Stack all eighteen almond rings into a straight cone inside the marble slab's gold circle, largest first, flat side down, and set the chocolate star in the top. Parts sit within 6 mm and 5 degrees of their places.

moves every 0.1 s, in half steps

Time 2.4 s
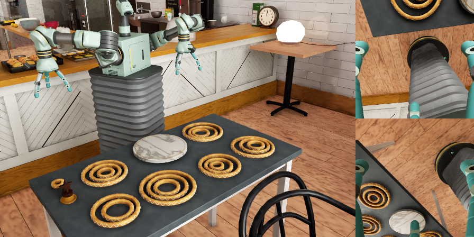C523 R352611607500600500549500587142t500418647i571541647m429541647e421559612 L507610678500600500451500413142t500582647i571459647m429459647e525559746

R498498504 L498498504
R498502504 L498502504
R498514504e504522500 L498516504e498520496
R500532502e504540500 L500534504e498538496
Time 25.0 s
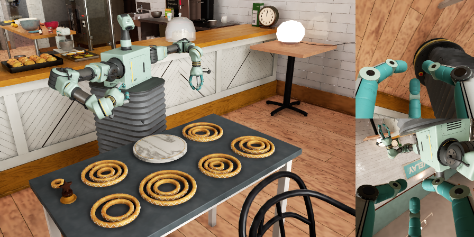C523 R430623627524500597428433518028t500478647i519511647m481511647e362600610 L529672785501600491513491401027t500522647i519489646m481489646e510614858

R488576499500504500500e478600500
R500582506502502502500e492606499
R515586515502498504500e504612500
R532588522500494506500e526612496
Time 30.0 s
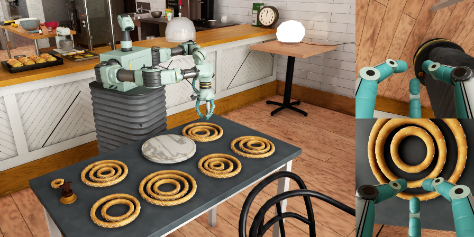C523 R532666641501599490485510598028t500478647i519511647m481511647e467606624 L534673761500600490505490401027t500522647i519489646m481489646e519613839

B534452457
B536448454
B537446452
B537446452
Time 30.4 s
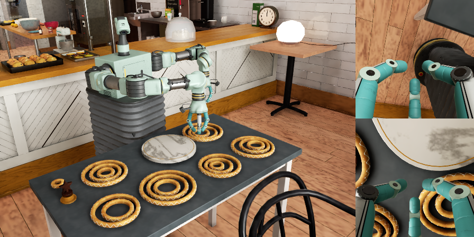C523 R518666598500599490499510599028t500478647i519511647m481511647e452606591 L537673716499600491491491401027t500522647i519489646m481489646e532613798

B536448453
B533451456
B530457460
B526464467
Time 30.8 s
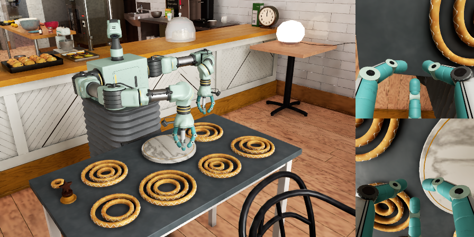C523 R500666562499600490512510599028t500478647i519511647m481511647e433606563 L534672676498600491479491403027t500522647i519489646m481489646e539613757

B521472474
B514480482
B507490491
hold
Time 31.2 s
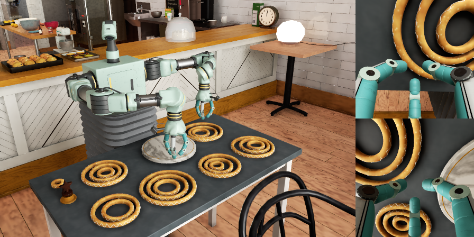C523 R492666549498600490516510598028t500478647i519511647m481511647e423606551 L531672662498600491474491404027t500522647i519489646m481489646e541613738

hold
hold
hold
hold
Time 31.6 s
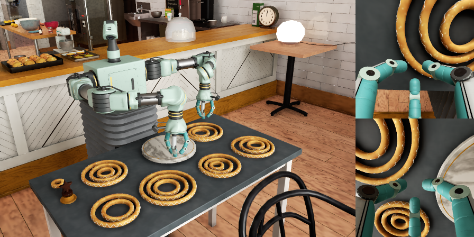C523 R493665550498599490516510598028t500478647i519511647m481511647e424606551 L532673663497600491474490404027t500522647i519489646m481489646e541613739

hold
hold
hold
hold
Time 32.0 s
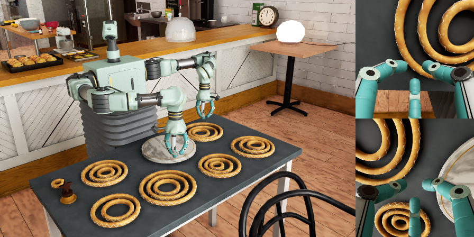C523 R493665550498599490516510598028t500478647i519511647m481511647e424606551 L532673663497600491474491404027t500522647i519489646m481489646e541613738

hold
hold
hold
R494504498
R492512497
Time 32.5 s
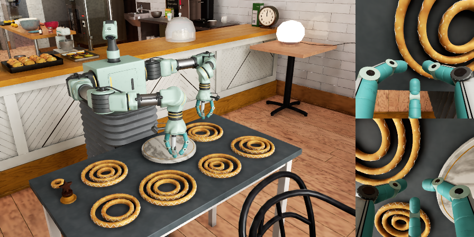C523 R493666550498599490516510598028t500478647i519511647m481511647e424606551 L532673663497600491474491404027t500522647i519489646m481489646e541613738

R487528489
R483538483
R481544481
R481542483
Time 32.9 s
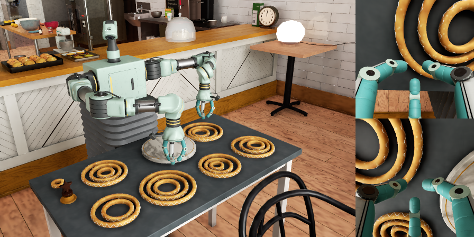C523 R491673547498599490516510598028t500478647i519511647m481511647e421610549 L532673663497600491474491404027t500522647i519489646m481489646e541613738

R485532489
R489522493
R494518496
R496520498
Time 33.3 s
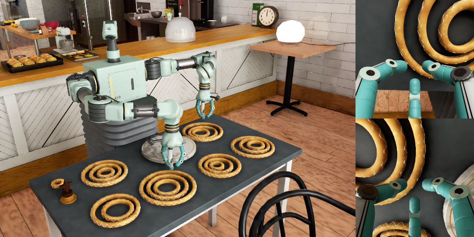C523 R489678546498599490516510598028t500478647i519511647m481511647e420614548 L532673663497600491474490404027t500522647i519489646m481489646e541613738

R496524500
R496526500t500505500i496498500m504497500
R496522500t500506500m505497500
R498516500t500506500i496498500m505497500
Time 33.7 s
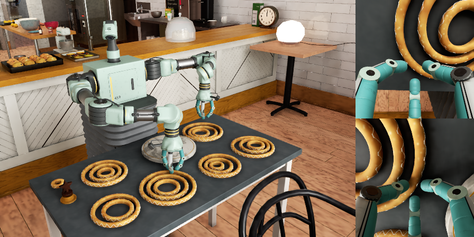C523 R489683546498599490516510598020t500482647i516509647m485509647e420617548 L532673663497600491474491404027t500522647i519489646m481489646e541613738

R498508500t500501500i495498500m505497500
Ri496498500m505497500
Rt500502499i499499499m501499499
Rt500510496i492495495m509495494
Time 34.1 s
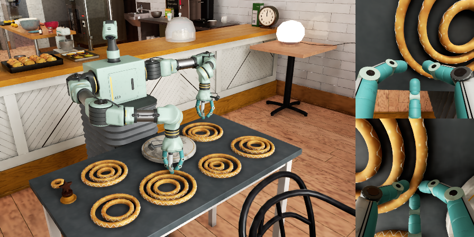C523 R489683546498599490516510598016t500483647i513508646m487507647e420617548 L532673663497600491474490404027t500522647i519489646m481489646e541613738

Rt500517492i484490490m517490489
R496498500t500521489i479486485m522486484 L498498502
R496490500i482486487m516486488 L499504508500494500500
R496476500t500521488i485485488m511486490 L501512514498490500500
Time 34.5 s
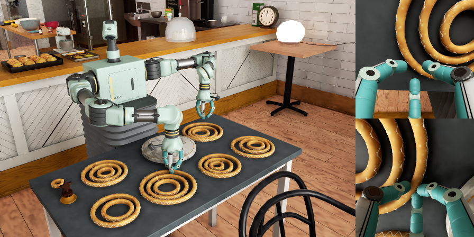C523 R489683546498599490516510598007t500485646i508508644m496507643e420617548 L532673664498600491476490403027t500522647i519489646m481489646e541613739

R498452500i486485488 L501516516498486500500
R498430502m509485491 L501516516498486500500
R495422508498492500500 L499510512
R489428519498484500500t500520489i483487487m514487488
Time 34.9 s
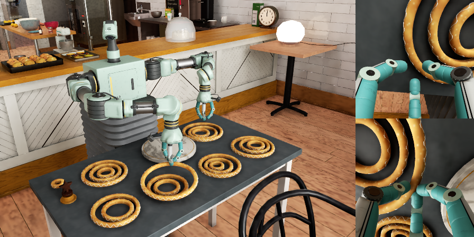C523 R489672546498599490514510599007t500484646i508507644m496507643e419611548 L533676666498599490483489402027t500522647i519489646m481489646e539614742

R481446537498474500500
R474462558500466500500
R464476581500460500500
R457484597500458500500
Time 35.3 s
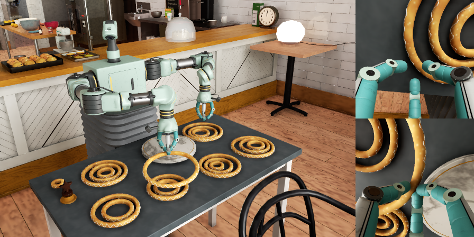C523 R484666557501599489492511599007t500484646i508507644m496507643e416605547 L533676666498599490483489402027t500522647i519489646m481489646e539614743

R452490608500458500500
R452490610500458500500 L498496500
R450492612500458500500
R450492612500460500500
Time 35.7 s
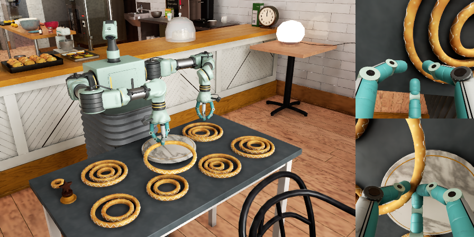C523 R476664578504599490467511594007t500484646i508507644m496507643e414604546 L533676666498599490483489402027t500522647i519489646m481489646e539614743

R450494612500460500500
R452492612500460500500
R452492610500458500500
R453492604500458500500e542508523
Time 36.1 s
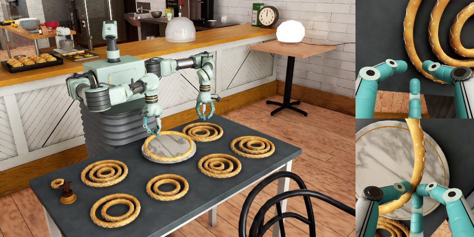C523 R468664598506599491444511582007t500484646i508507644m496507643e419603549 L533676666498599490483489402027t500522647i519489646m481489646e539614742

R458494591500458500500e540504523
R467496575502460500500
R476496552500466500500
R482496533500474500500
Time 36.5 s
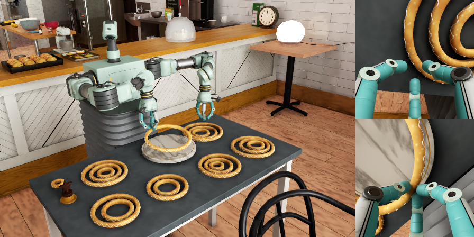C523 R463663610508599493426511567007t500484647i508507644m496507643e426603553 L533676666498599490483489402027t500522647i519489646m481489646e539614742

R489496517500484500500
hold
hold
hold
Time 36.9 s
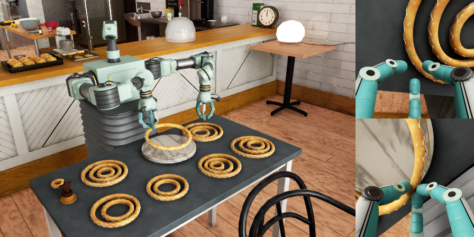C523 R462663612508599493423510563007t500484647i508507644m496507643e427603553 L533676666498599490483489402027t500522647i519489646m481489646e539614742

hold
hold
R498504494 L498510500
R499516488 L498522500
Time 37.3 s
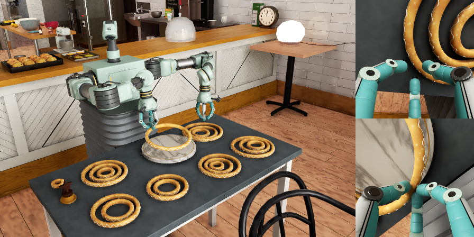C523 R462664611508599493423510563007t500484647i508507644m496507643e427603553 L533677666498599490483489402027t500522647i519489646m481489646e539614742

R497532486 L498530500
R495544486 L498530500t500495500i497502500m503502500
R493550492 L498524500i496502500m504502500
R494550494 L496516500t500494500i496503500m504502500
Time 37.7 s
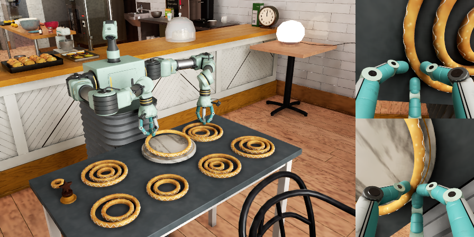C523 R462672609508599494423510563007t500485646i508507644m496507643e425608551 L533683666498599490483489402021t500518647i516490647m484491647e539615742

R494540498 L496508502t500499500i496503500m504502500
R496530500t500515493i487490491m511490492 Li496503500m504502500
R496516502t500505498i495497497m504496497 L498500502t500498499i499500500m500501500
Rt500499500i501500500m499500500 Lt500490496i492504496m508505496
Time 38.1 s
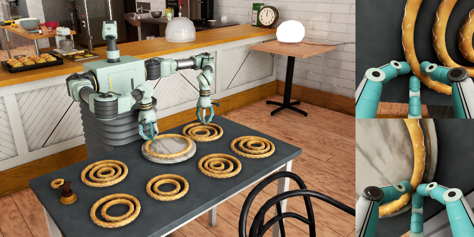C523 R462678609508599493423510563008t500484647i508508644m496508643e425613551 L533683666498599489483489402016t500517647i514492647m487492647e539615742

R498500500t500497500i502501500m498501500 Lt500483492i483509490m516510490
Rt500496500i503502500m497502500 Lt500479488i478514484m522513484
Rt500496500i503502500m496502500 Lt500480489i482514486m517513487
Rt500493500i509504501m488504502 Lt500480489i487515489m510513491
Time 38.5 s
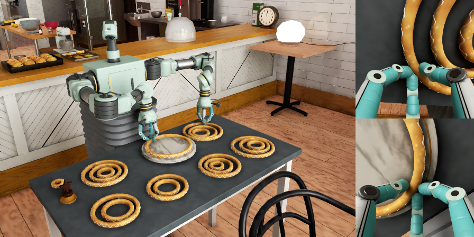C523 R462678609508599493423510563016t500480647i512510644m492509643e425613551 L533684666498599490483489402007t500515646i507492644m495493643e539616742

Ri509503502m487504503 Lt500481490m509514491
Ri508502502m489503503 Li488516489
R498494500 L498496500
R496484500500498500500m497500501 L498486500i488517489m508515492
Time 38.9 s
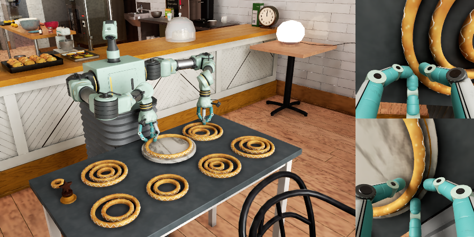C523 R462677609508599493423510563032t500475646i520512646m480513646e425613551 L533683666498599490483490402007t500515646i507492644m495493643e539616742

R496472498500496500500m498500500 L498468500
R491458489500492500500i501500500 L498440500t500479488i489516489m507515492
R486452471500488500500 L496420498
R476462444500486500500 L496408496i490516490m506514493
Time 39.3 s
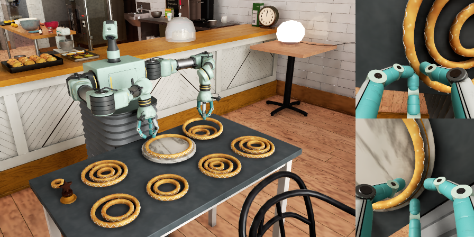C523 R461671606508599494419510558034t500475646i521512647m479513646e422608550 L533673666498599490483490402007t500517647i507493644m495494643e539614742

R468478418500486500500t500501500i499499500m500499500 L493412488500502500500t500479489i484512488m514511489
R460494397500486500500t500506498i492495497m507495497 L490422479500504500500
R456502389500486500500t500501500i499500500m501500500 L485434465500506500500
R454506393500486498500t500507497i491495496m509495496 L483450453500506500500
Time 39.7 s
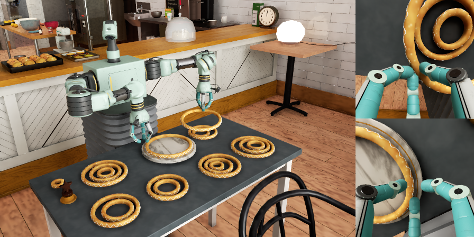C523 R454670588509599495415510551026t500478646i517510645m482510645e403605541 L531660662498599490481490402007t500516647i507493644m495494643e541612738

R455506403500486500500t500499501i501501501m499501501 L480464441500506500500
R454506415500486500500t500505498i493496497m507496497 L477478429498506500500e532478417
R448506422500486500500t500497502i503502502m497502502 L472488422498506500500e532478409
R441506428500488500500i504502502m496502502 L464496420498506500500e529486402
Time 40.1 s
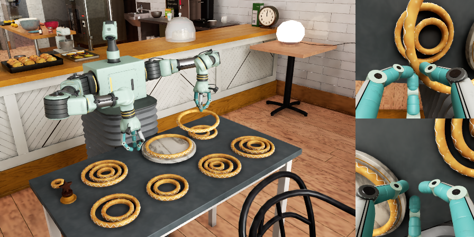C523 R445671572509599496410510543021t500480646i515509645m485509645e383605537 L527657649497599490477490403007t500516647i507493644m495494643e547608724

R435506435498488500500t500497502 L456500423498506500500e525494398
R430506441498486500500 L446504426498506500500
R424506447498486500500 L439504428498506500500
R412506452500486500500 L429504431498506500500
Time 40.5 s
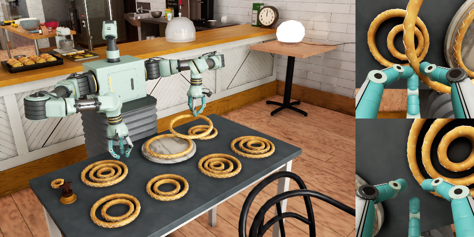C523 R432673561510599496407510536028t500478647i518510646m481511646e364605538 L518658635497599490473490404007t500516647i507493644m495494643e551607705

R403508457500486500500 L421504434498506500500
R393508462500486500500 L413504436498506500500
R389508468500486500500 L409504440498506500500
R384506472500488500500 L416502450500506500500
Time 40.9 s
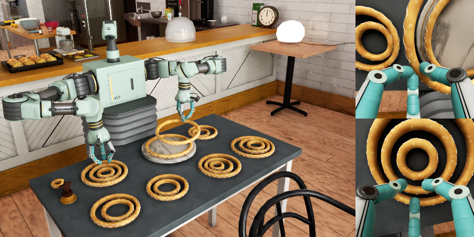C523 R413675554510599497404511527028t500478647i518511646m481511646e341607543 L502659624497599490470490405007t500516647i507493644m495494643e551607684

R386506476500488500500 L431502461500506500500
R396506481500486500500 L452500473498506500500
R419504486498486500500 L471500486
R443502492498488502500 L486498495
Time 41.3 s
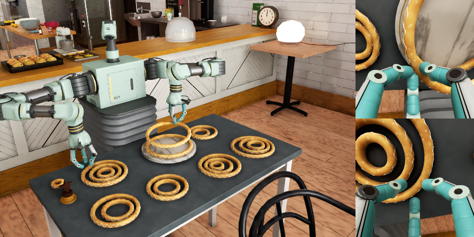C523 R395676551511599498403511519028t500478647i518511646m481511646e320611555 L493660619497599490467490406007t500516647i507493644m495494643e548607670

R466500496
R484498499500496502500
hold
hold
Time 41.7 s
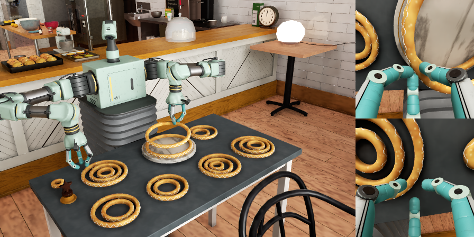C523 R392676550510599498402510517028t500478647i518511646m481511646e316612558 L493660619497599490467490406007t500516647i507493644m495494643e548608670

R500498502
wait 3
R502496502 L502498506
R504496504 L504498506
hold
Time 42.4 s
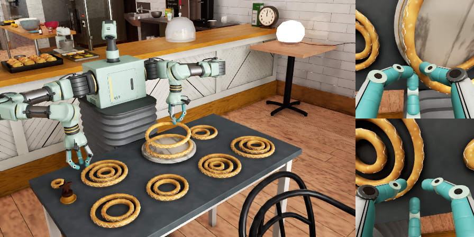C523 R392676550510599498402510517028t500478647i518511646m481511646e317612558 L493660619497599490467490406007t500516647i507493644m495494643e548608670

hold
hold
hold
L498506498
L498518494
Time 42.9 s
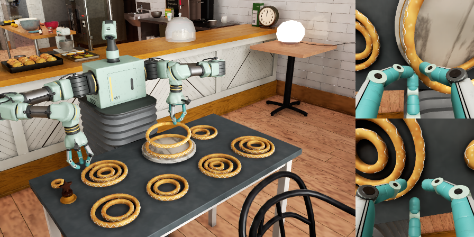C523 R393676550510599498402510517028t500478647i518511646m481511646e317612558 L494660619497599490467490406007t500516647i507493644m495494643e548608670

L500534494
L502544498
L502550504
L503550508
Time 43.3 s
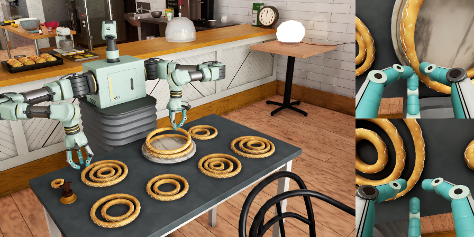C523 R393676550510599498402510517028t500478647i518511646m481511646e317612558 L494668618497599490467490406007t500516647i507493644m495494643e548613670

L502540506
L500528506500500500500t500485492i488510491m510509492
L500516504t500495498i496504498m503503498
Lt500501500i501500500m499500500
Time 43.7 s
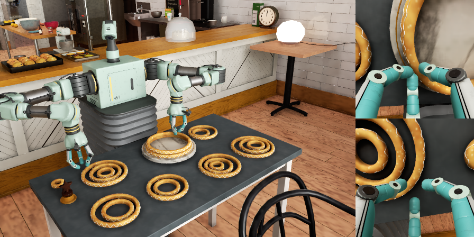C523 R393676550510599498402510517028t500478647i518511646m481511646e317612558 L494674618497599490467490406007t500516647i507492644m495493643e548617670

L500502502t500503500i502499500m498499500
Lt500504500i503499500m497499500
Lt500505500i504498500m497498500
L500496502t500507500i510496501m490496502
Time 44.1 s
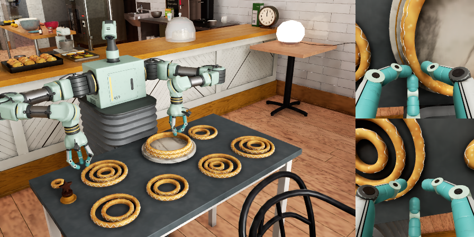C523 R393676550510599498402510517028t500478647i518511646m481511646e317612558 L494675618497599490467490406014t500520647i510491644m492492643e548617670

L500486502500494500500t500505500i510497502m489496503
L500474502500486500500t500502500m490497503
L508462503500476500500
L522454502500470500500i502499501
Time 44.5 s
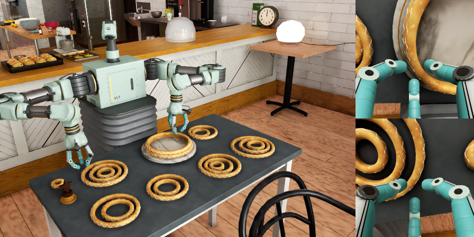C523 R393676550510599498402510517028t500478647i518511646m481511646e317612558 L494671618498599490474490404030t500525647i519488646m481488646e548615670

L548464501500466500500m498500500
L572478499500464500500t500499499i501500500m500501500
L594496499500462500500t500495498i495503498m505504498
L610508500498462500500t500498500i499501500m501501500
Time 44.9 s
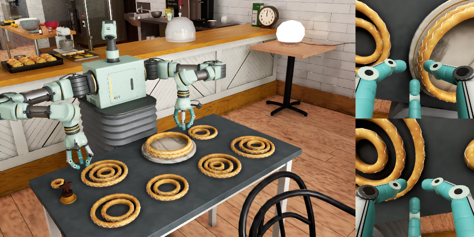C523 R393676550510599498402510517028t500478647i518511646m481511646e317612558 L506667618500599490496490401029t500523646i519488646m481489646e550613678

L620516499498464500500t500495498i493504497m507504497
L622518497500464500500t500502501i502500501m499499501
L622516497500464498500t500501501i502499501m498499501
L622516497500464498500
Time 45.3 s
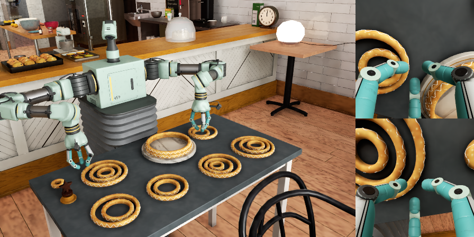C523 R393676551510599498402510517028t500478647i518511646m481511646e317612558 L528670617501599490519490402025t500522646i518490646m483490646e552614688

L622518497500464498500
L620518497500462498500
L618516497500462498500
L614514498498462498500
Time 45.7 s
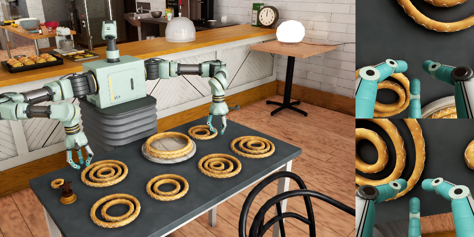C523 R393676551510599498402510517028t500478647i518511646m481511646e317612558 L550673615504600491541490409027t500522647i519489646m481489646e552616691

L600514499498464498500
L580512498500464500500
L556508498500470500500
L536502499500478498500
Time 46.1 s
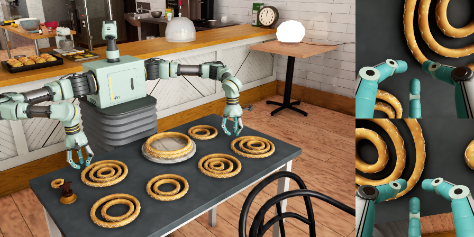C523 R393676551510599498402510517028t500478647i518511646m481511646e317612558 L566676615505600492560490421027t500522647i519489646m481489646e552617689

L518498501500488498500
L506498502500494498500
hold
L498498502
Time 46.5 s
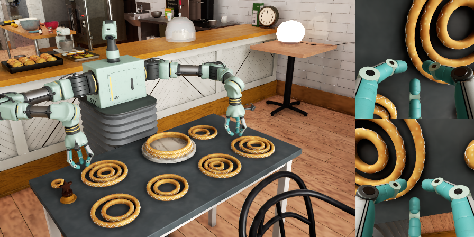C523 R393676551510599498402510517028t500478647i518511646m481511646e317612558 L568676615507599492564490424027t500522647i519489646m481489646e552617689

hold
hold
hold
L498496500
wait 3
L498510500
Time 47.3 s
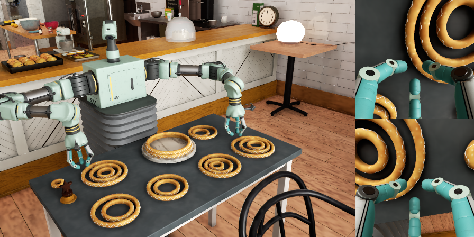C523 R393676551510599498402510517028t500478647i518511646m481511646e317612558 L568676614507599492564490424027t500522647i519489646m481489646e552617689

L498522500
L498532500
L500530500t500496500i497502500m503502500
L500524502t500495500m504502500
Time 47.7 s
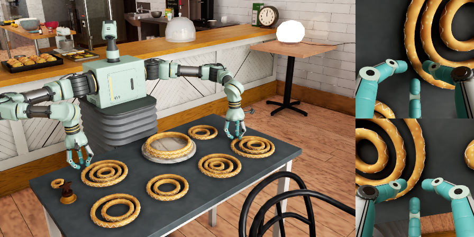C523 R393676551510599498402510517028t500478647i518511646m481511646e317612558 L568681614507599492564490424026t500521647i518489646m482490646e551620688

L500516502t500495500i496502500
Lt500495500i496502500m504502500
Lt500500499i496502500m504502500
Li496502500m504502500
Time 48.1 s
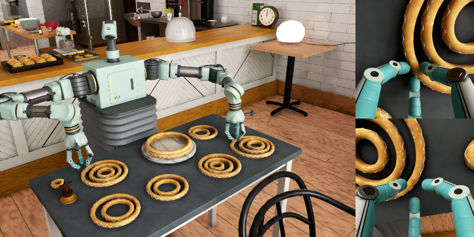C523 R393676551510599498402510517028t500478647i518511646m481511646e317612558 L568683614507599492564489424017t500517647i514491647m486492647e551621688

Lt500494498i496503498m504503498
Lt500486494i488508492m512508492
Lt500480490i481512486m519512486
L498488502t500480490i481514486m518513487
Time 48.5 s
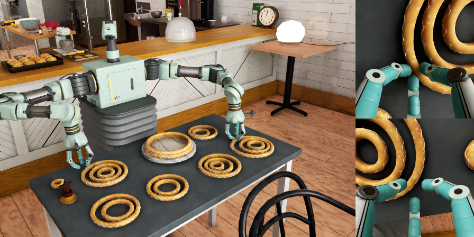C523 R393676551510599498402510517028t500478647i518511646m481511646e317612558 L568683614507599492564490424008t500515646i508492644m494493643e551621688

L498474502t500480490i486514489m511513491
L500448502t500480489i488515490m508513492
L498428502m508514492
L490420501498508500500
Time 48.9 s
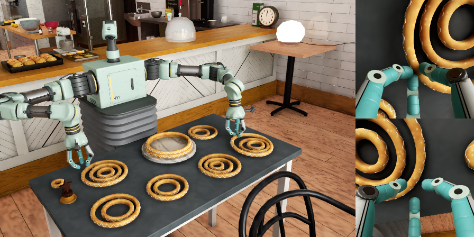C523 R393676551510599498402510517028t500478647i518511646m481511646e317612558 L568676614507599492564490424007t500516646i507492643m495493643e552617688

L476428502498516500500t500479488i485512488m507514492
L454440503500526500500
L430452505500534500500m507515492
L406460505500540500500
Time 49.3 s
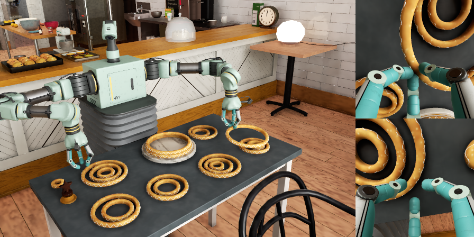C523 R393676551510599498402510517028t500478647i518511646m481511646e317612558 L561665614505599491553490416007t500516646i505492643m494494643e552611690

L390466506500542500500t501478488m507516492
L380470507500542500500
L376474507498542500500
L374476507498542500500t501478487m506516492
